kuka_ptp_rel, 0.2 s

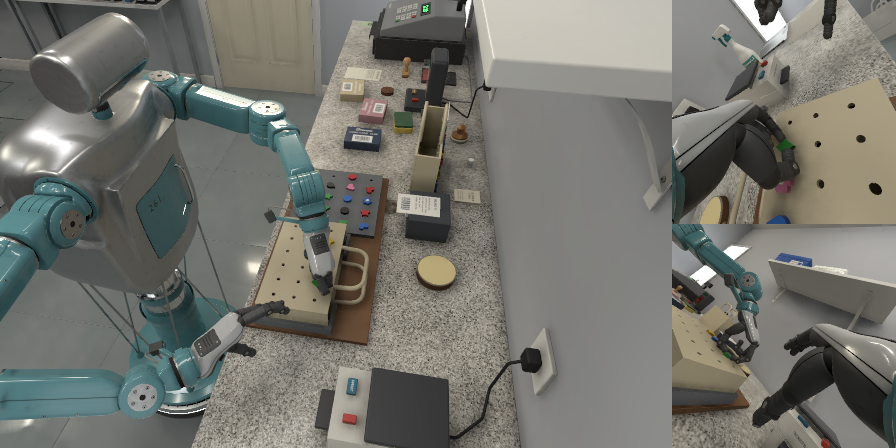R joints 10 95 -26 112 -142 -29 -139, 489 -316 154, 58 52 -63, 45 45 77, 96, tips 15 -12 123, 21 106 124, 4 106 125. L joints 92 -5 -85 59 79 -55 6, 557 -146 81, 0 0 -100, -52 85 0, 6, tips 18 -32 106, 18 -61 108, 7 -44 66. Torso joints 297. Base. Camera 688 -697 859, -12 69 -72, 99 17 0

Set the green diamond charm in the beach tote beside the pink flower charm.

R: PTP_REL {A1 -0.01, A2 -0.02, A3 0.03, A4 -0.02, A5 -0.05, A6 0.01, A7 0.05}
L: GRIP(7.2)
L: SET_thumb({thumb_x 0.5, thumb_y 2.5, thumb_z 0.4})
L: SET_index({index_x -0.1, index_y -3.5, index_z 1.0})
